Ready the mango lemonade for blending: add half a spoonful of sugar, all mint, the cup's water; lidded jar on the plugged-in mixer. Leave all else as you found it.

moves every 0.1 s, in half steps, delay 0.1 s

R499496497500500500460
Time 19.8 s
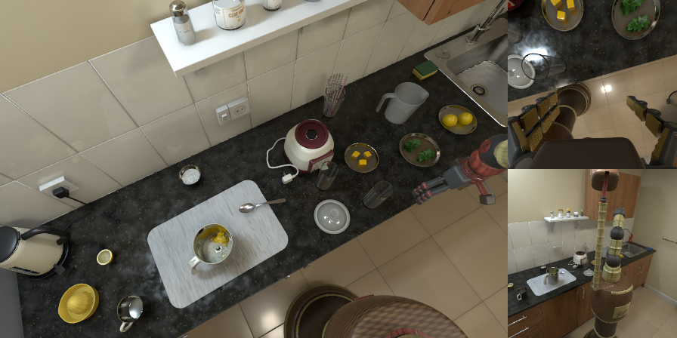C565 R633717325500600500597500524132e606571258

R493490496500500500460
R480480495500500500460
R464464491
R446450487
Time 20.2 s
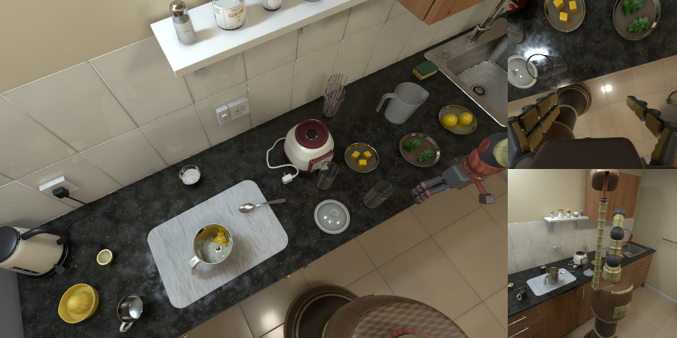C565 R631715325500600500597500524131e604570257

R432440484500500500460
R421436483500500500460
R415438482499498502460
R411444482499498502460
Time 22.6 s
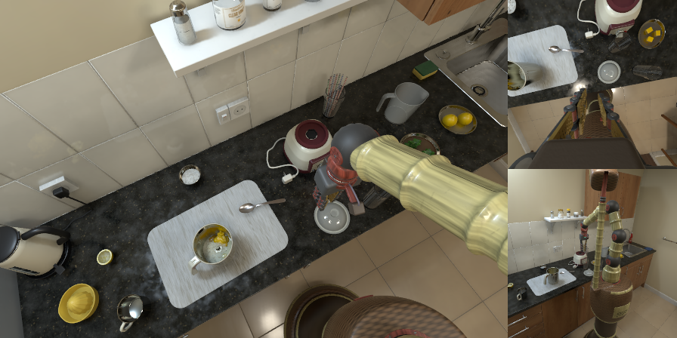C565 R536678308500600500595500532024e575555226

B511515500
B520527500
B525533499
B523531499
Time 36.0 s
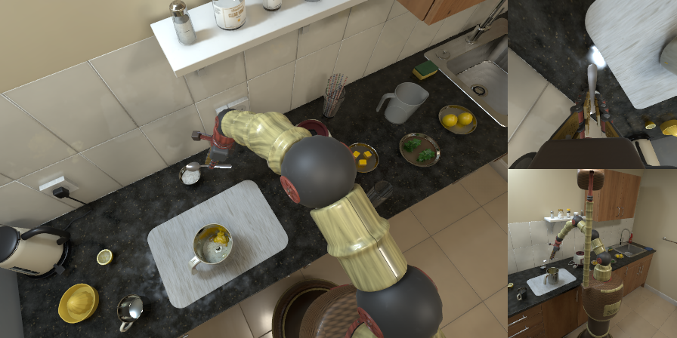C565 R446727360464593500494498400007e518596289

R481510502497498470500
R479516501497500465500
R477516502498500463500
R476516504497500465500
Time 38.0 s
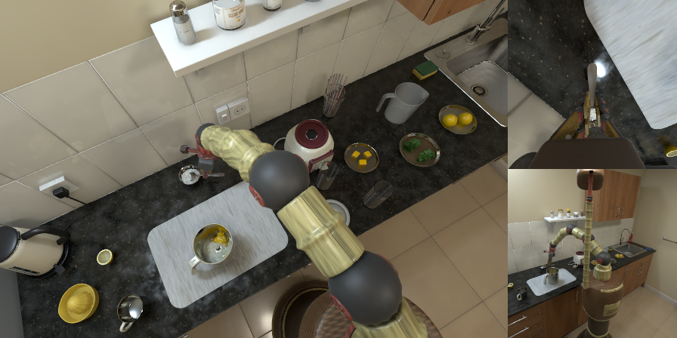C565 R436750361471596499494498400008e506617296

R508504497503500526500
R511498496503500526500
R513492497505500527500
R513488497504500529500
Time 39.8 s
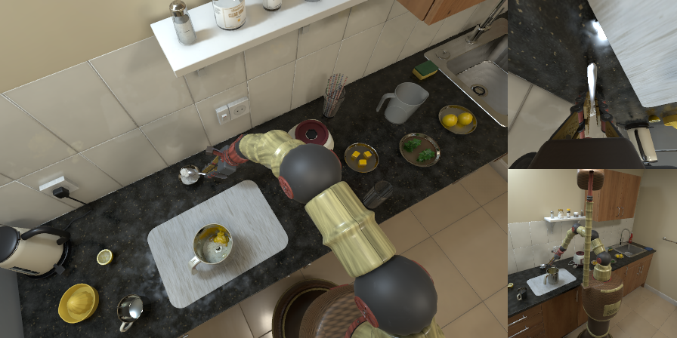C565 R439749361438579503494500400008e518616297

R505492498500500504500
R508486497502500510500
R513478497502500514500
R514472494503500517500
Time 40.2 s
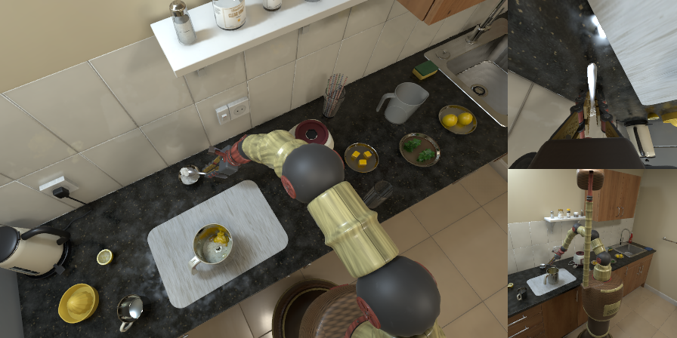C565 R441747361434575504494500400008e521615297

R519464489502500519500
R523458480502498519500
R528454467502496514500
R532452453501496507500
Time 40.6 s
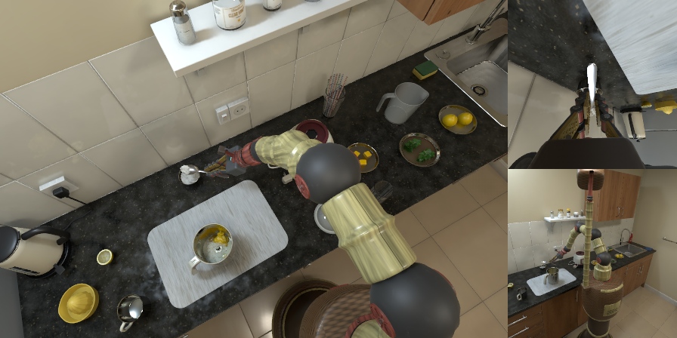C565 R444740358425567505495501400008e525613296

R532446444499496502500
R535442439498494499500
R539446435498494499500
R540450433498494499500
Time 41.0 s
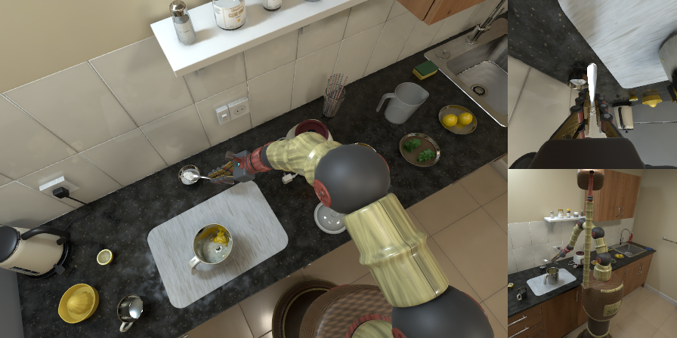C565 R452729346424565503498502400008e531601288

R539456430498492499500
R539462426498492499500
R541472422498494499500
R542478420499494497500
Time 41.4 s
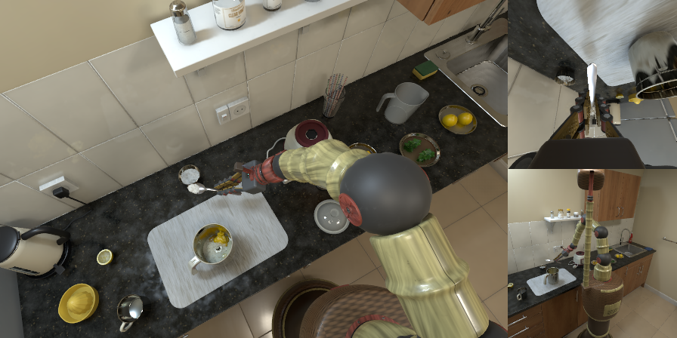C565 R460721331425566500502502400008e537589278

R541486418499492497500
R541490418499492497500
R541496418499494497500
R540496419499494497500
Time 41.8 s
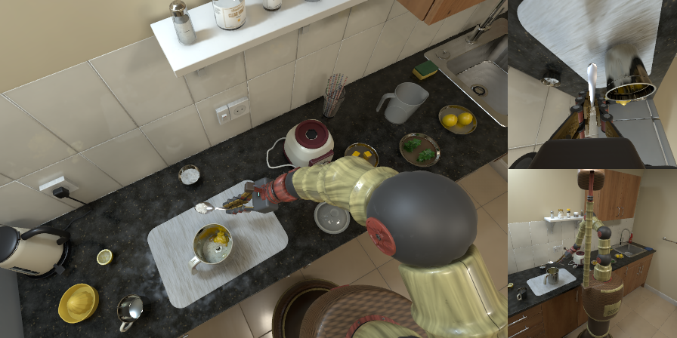C565 R469718313426567497506502400008e542582268

R537496420499492497500
R534494427499494497500
R529496441497494496500
R523496453
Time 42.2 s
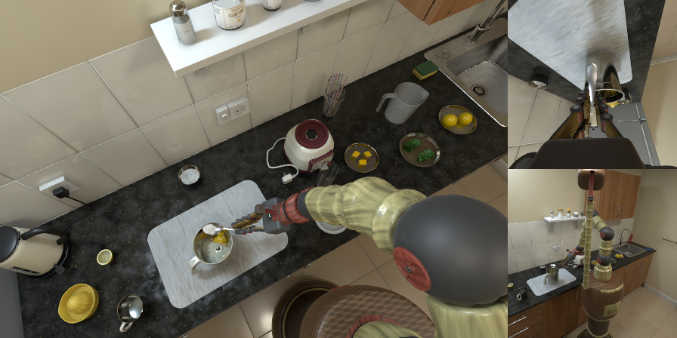C565 R476718297427568494509502400008e546577259

R517496466
R512498475500498500500
R509496487
R505496494
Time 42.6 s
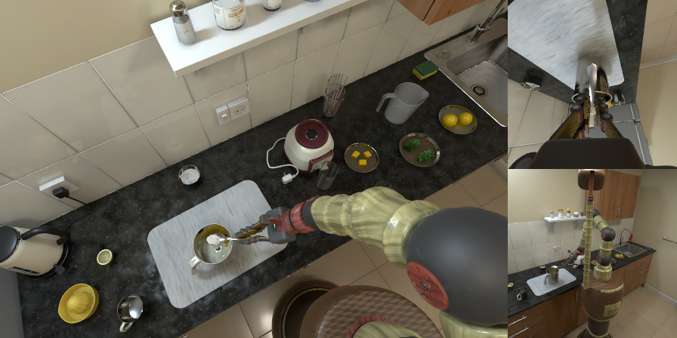C565 R479718291428569492511501401008e548575255

hold
hold
hold
R502494496501500494500
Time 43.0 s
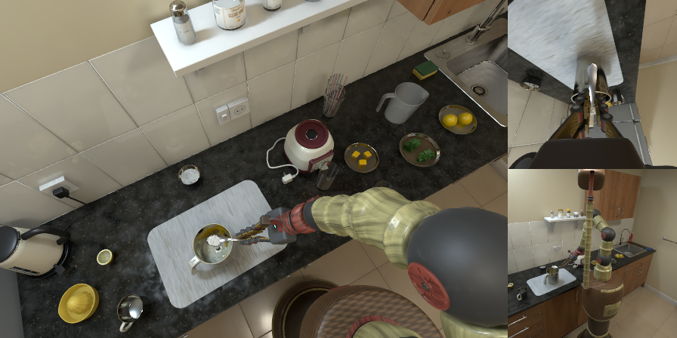C565 R479718291428569492512501401008e548575255

R502490496500500487500
R501486498500500478500
R499482497502498470500
R496480498502498465500
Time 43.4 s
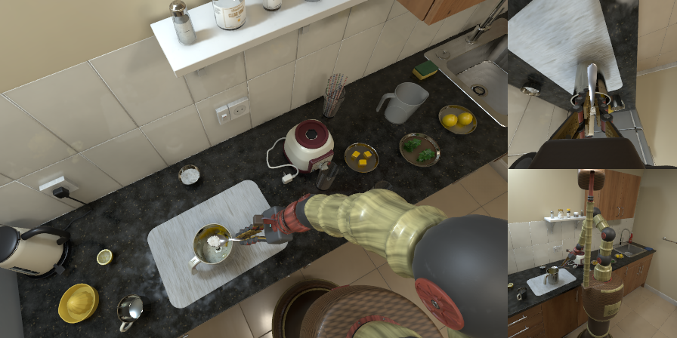C565 R479716290440580493512500401008e546569250

R495478497503500463500
R492480498503500463500
R491478500503500463500
R489478499501500462500
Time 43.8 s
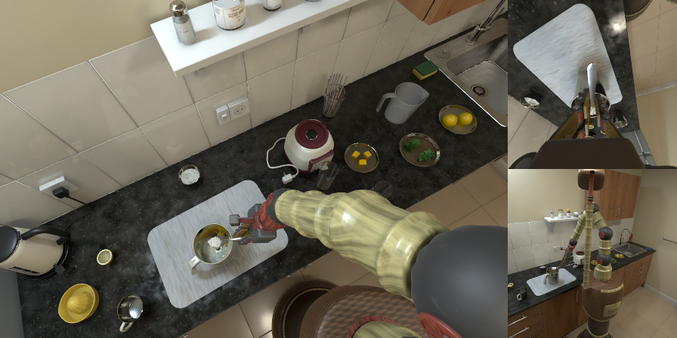C565 R477712290461592494512499401008e541563248

R487480498501500462500
R486480497503500463500
R486480497503500463500
R484482496502500461500
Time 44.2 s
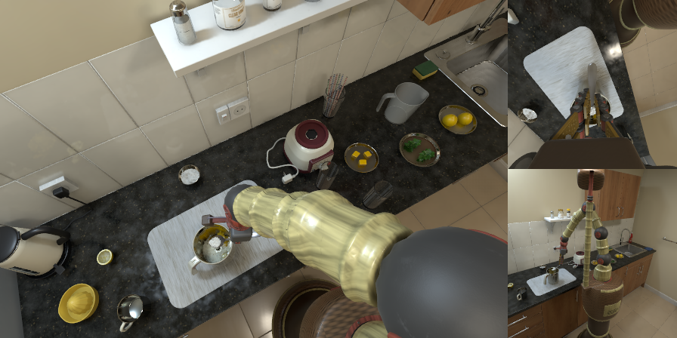C565 R473708290488599496511497401008e533560246

R481486497502500461500
R478486500503500462500
R476486499503500463500
R475486497503500463500
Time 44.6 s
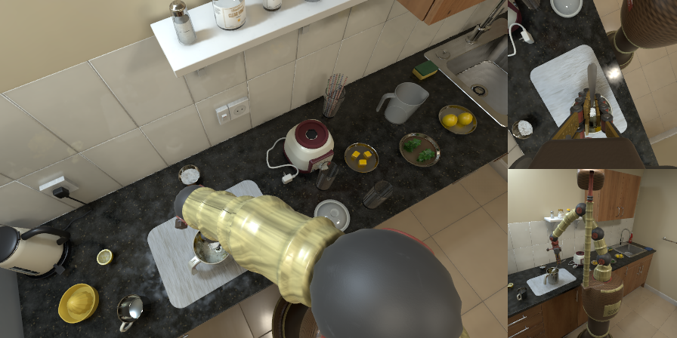C565 R468705290517599498510496401008e521564247

R476490495503498463500
R476492495503500463500
R473494496501500462500
R473498496500500464500
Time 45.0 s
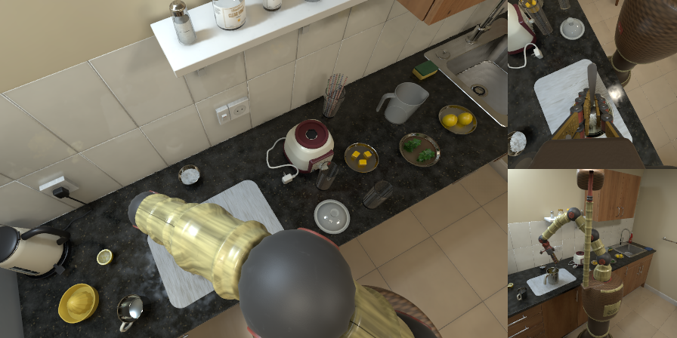C565 R460704290547588499508495400008e501577250

R475500497501500467500
R484500496501500476500
R493500496501500485500
R500498496
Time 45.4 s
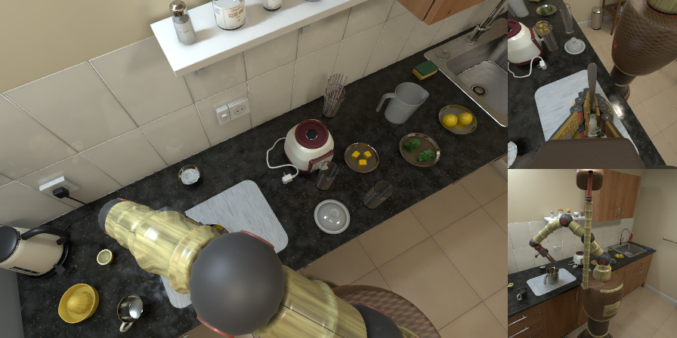C565 R455704290563578500507494400008e490588252

R504496496499500497500
R504496497
hold
hold
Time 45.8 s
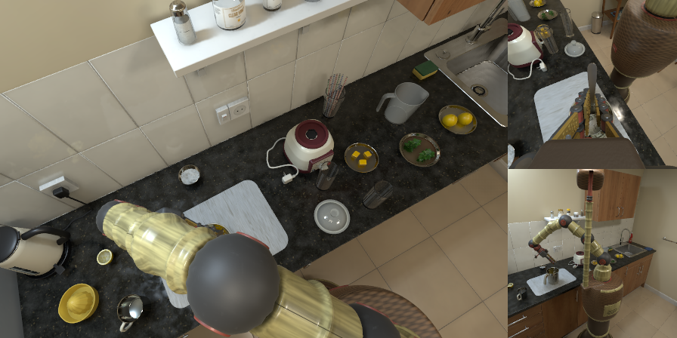C565 R456704289564577500507494400008e489588252

hold
hold
R503498499
hold
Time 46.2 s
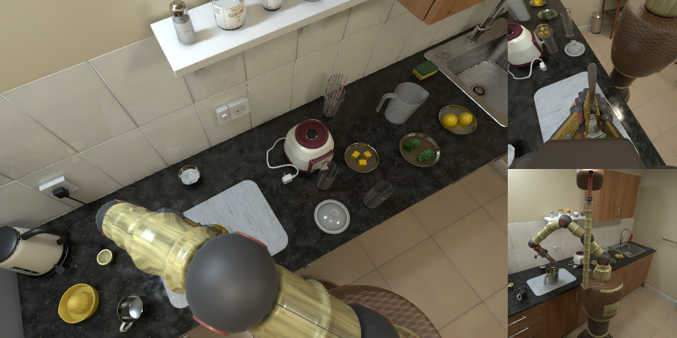C565 R455705289564577500507494400008e488589252

hold
hold
hold
hold
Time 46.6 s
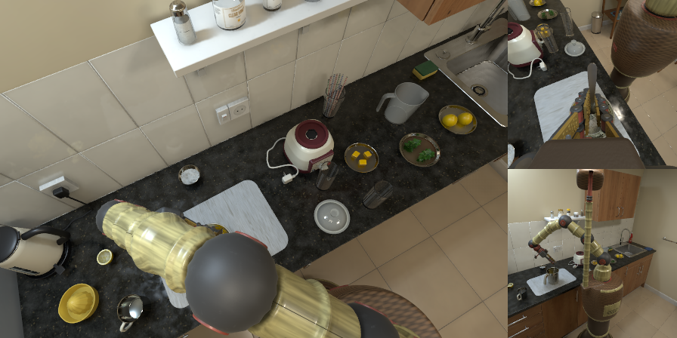C565 R455705290564577500507494400008e488589252

hold
hold
hold
hold
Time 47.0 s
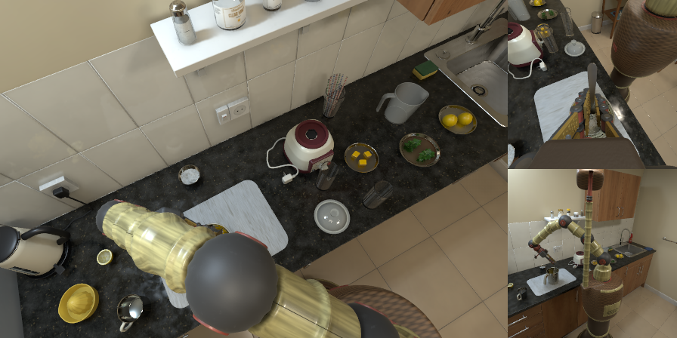C565 R455705289564577500507494400008e488589252

hold
hold
hold
hold
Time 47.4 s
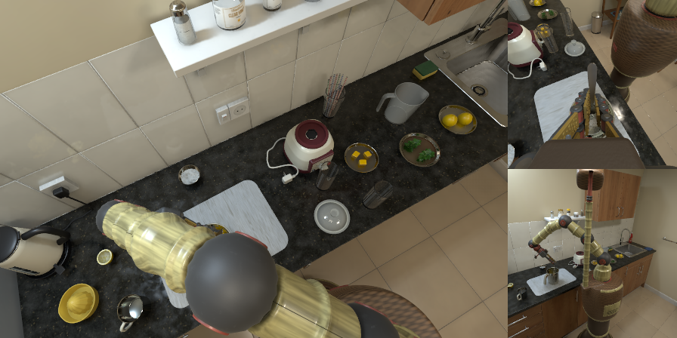C565 R455705289564577500507494400008e488589252

hold
hold
hold
hold
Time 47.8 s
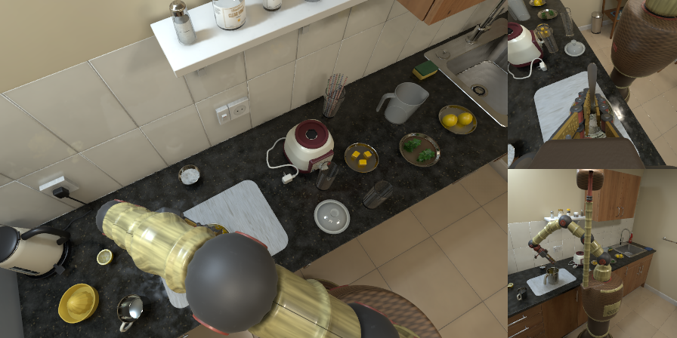C565 R455705289564577500507494400008e488589252

hold
hold
hold
hold
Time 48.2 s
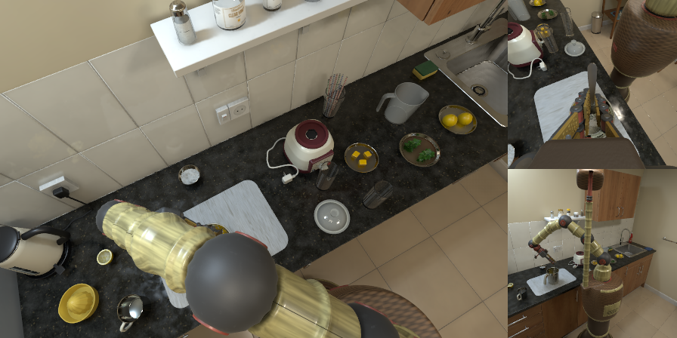C565 R455705289564577500507494400008e488589252

hold
hold
hold
hold
